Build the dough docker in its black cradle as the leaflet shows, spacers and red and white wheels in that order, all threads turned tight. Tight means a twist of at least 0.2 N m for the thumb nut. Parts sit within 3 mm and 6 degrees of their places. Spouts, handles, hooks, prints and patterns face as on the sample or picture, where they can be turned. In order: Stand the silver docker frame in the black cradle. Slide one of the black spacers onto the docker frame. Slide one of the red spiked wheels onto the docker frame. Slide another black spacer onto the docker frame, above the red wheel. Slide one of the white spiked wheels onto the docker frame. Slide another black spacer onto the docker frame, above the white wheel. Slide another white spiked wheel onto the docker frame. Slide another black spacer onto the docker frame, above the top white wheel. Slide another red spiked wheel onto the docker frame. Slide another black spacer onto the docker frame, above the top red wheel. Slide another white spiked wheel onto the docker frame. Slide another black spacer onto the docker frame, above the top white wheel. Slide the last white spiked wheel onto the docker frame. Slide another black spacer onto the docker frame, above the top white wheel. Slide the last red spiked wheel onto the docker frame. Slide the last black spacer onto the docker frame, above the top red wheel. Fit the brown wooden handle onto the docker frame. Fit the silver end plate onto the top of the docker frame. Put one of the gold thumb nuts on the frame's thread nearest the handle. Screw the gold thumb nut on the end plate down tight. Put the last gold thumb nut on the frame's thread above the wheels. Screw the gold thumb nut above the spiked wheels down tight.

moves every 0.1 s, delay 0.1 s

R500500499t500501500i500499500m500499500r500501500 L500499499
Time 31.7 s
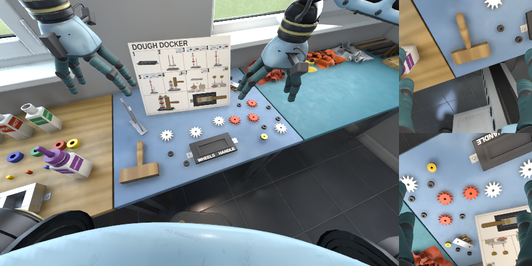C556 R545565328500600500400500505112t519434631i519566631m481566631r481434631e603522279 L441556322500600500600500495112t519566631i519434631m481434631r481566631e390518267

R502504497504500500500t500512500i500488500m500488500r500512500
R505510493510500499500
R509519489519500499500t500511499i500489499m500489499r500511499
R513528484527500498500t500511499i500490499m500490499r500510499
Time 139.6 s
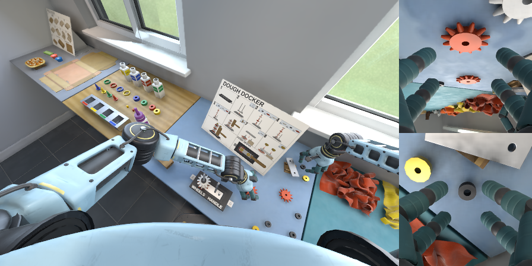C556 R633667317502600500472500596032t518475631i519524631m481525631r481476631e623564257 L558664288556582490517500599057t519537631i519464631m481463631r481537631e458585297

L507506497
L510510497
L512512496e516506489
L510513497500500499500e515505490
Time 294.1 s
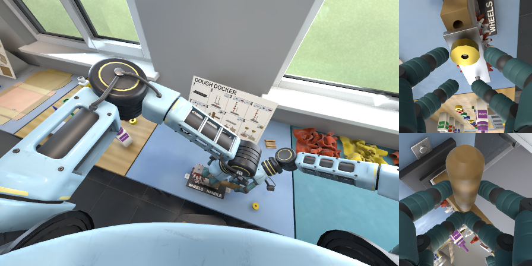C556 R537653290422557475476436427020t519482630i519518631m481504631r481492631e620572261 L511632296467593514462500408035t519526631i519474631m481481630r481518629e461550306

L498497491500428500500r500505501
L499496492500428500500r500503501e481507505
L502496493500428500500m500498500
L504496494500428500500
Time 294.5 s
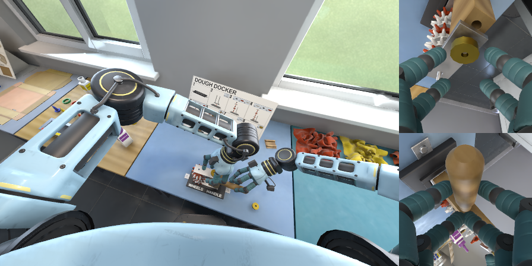C556 R537653290422557475476436427020t519482630i519518631m481504631r481492631e620571261 L511631292468593483547500412036t519526632i519474631m481475631r481525631e455553307

L505497495500428500500r500501500
L505498496500427500500
L505499497500427500500
L506500499499427500500
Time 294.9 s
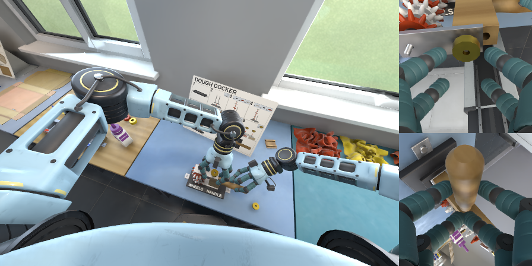C556 R537653290422557475476436427020t519482630i519518631m481504631r481492631e620571261 L513629291493594465598500480036t519526632i519474631m481474631r481526631e443554308

L506500501499428500500e466490499
L506499502499428500500
L505499504500428500500
R499500499 L504499504500428500500
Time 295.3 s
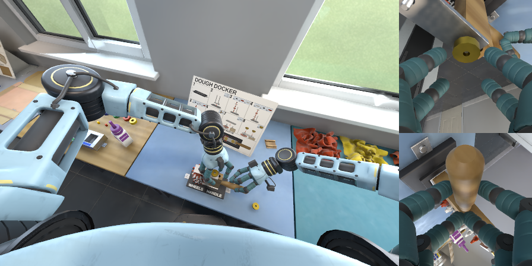C556 R537653290422557475477436427020t519482630i519518631m481504631r481492631e620572261 L517630291522594472578500563036t519526632i519474631m481474631r481526631e433550307

L502499504500428499500
L500501505499427499500
L499503505499427499500t499494500i500506500m500505500r500495500
L498504506500427499500
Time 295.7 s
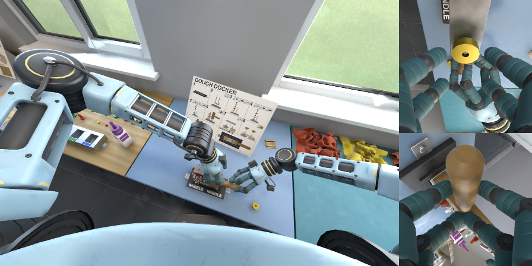C556 R537653290422557475477436427020t519482630i519518631m481504631r481492631e620572261 L518631294535594499502500600035t519526632i519474631m481474631r481526631e432545307

L499503505500440499500t500494500i500506500m500505500r500495500
L499501503501463499500t500495500i500506500m500505500r500495500e506520502
Lt500498499i500502499m500501500r500499500
Lt500495498i500507498m500505499r500495499
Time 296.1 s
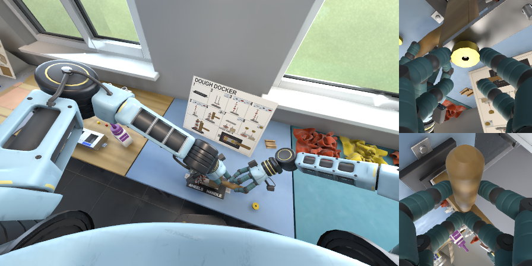C556 R537653290422557475476436427020t519482630i519518631m481504631r481492631e620572261 L517632296529594520443500582024t519520632i519479632m481480631r481520631e434552308

L499500500500499499500t500492497i500511496m500509497r500491497
Lt500491497i500514495m500511496r500488496
hold
L499500497500513500500t500490497i500515495m500506498r500494498
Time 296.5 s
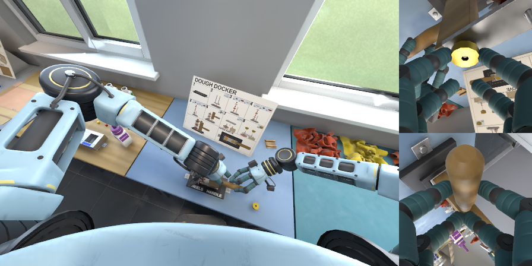C556 R537653290422557475476436427020t519482630i519518631m481504631r481492631e620572261 L517632297529593521441500581022t518518631i519480631m481489628r481511628e434552308

L500500495500535501500e492486499
L500500493500555500500e490480498
L500499492500565500500
L499499493500569499500
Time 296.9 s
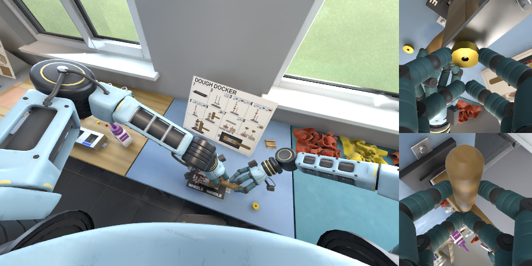C556 R537653290422557475477436427020t519482630i519518631m481504631r481492631e620572261 L518632295534594506481500598021t518518631i519480631m481492627r481507627e431547307

L497499493500570499500
L496499493499570499500
L494499493499570499500
L493499493499570499500
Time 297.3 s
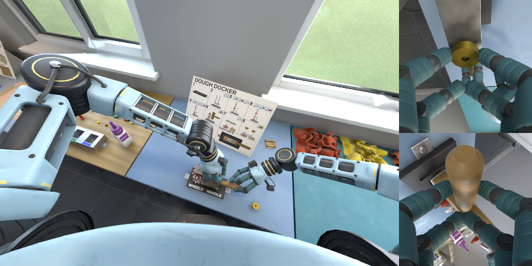C556 R537653290422557475476436427020t519482630i519518631m481504631r481492631e620572261 L517632292528594479560500580021t518518631i519481631m481493627r481507627e433550308

L492499494499571499500
L492500496500571499500
L491500498500571500500
L491500500500570500500
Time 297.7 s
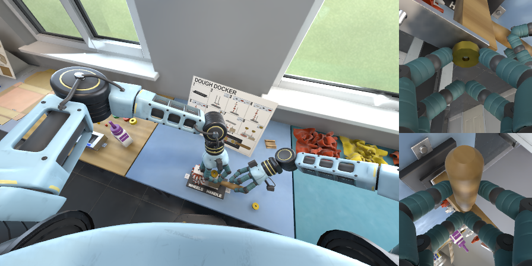C556 R537653290422557475476436427020t519482630i519518631m481504631r481492631e619572261 L514632290502593464600500507021t518519631i519481631m481493627r481507627e442555308

L491499501500570500500
L492499502500570500500
L493500504500570500500
L494500505500570500500e528489495
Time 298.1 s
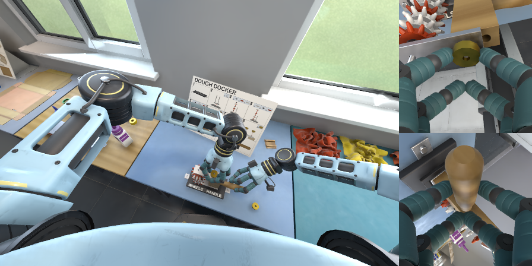C556 R537653290422557475477436427020t519482630i519518631m481504631r481492631e619572261 L511632291475593474571500429021t519519631i519481631m481493627r481507627e454555307

L495500506500570500500e522488495
L497500506501570500500e518486495
L498500507501570500500
L499500506500570500500
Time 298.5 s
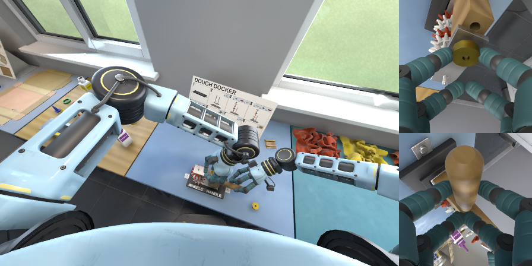C556 R537653290422557475477436427020t519482630i519518631m481504631r481492631e619572261 L510632294464593502494500400021t519519631i519481631m481493627r481507627e460550306

L501500506500570500500
L502500505500570500500
L503500504500570499500
L504499502500570499500t500495499i500508498r500500499
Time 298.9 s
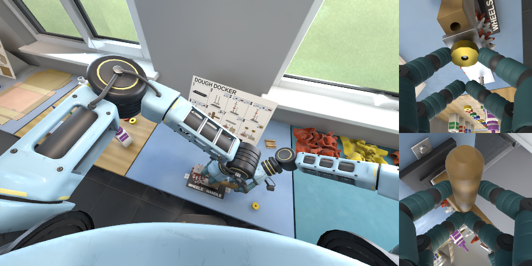C556 R537653290422557475476436427020t519482630i519518631m481504631r481492631e619572262 L512632297478593528421499439021t519518631i519480631m481493627r481507627e459544306

L505499501500570499500t500501500i500501500m500500499r500500501
L503499500500545500500t500503500i500498500m500498500r500502500
L498500499500500500500t500505500i500497500m500495501r500504501
L495500498500459500500t500508500i500494499m500488502r500512501
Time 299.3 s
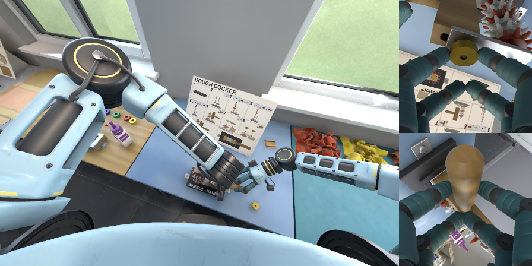C556 R537653290422557475476436427020t519482630i519518631m481504631r481492631e620572261 L514632298500593536400500502026t519520631i519477632m481492627r481508627e456540306

L494500496500437500500t500505500i500494499m500487503r500513503
L493499495500430500500i500497500m500488503r500512503
L493498494500429500500i500501500m500492502r500508502
L494497493501430500500m500495501r500505501
